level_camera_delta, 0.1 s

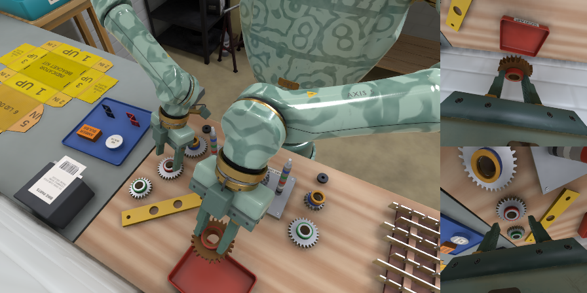R -149 567 375, -24 94 -23, 70 0 -71, 60. L -22 421 128, -31 86 -41, 80 0 -60, 36. Base. Camera 625, -2 81 59, 100 2 0

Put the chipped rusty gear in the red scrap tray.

R500500500 L494544472499504500490
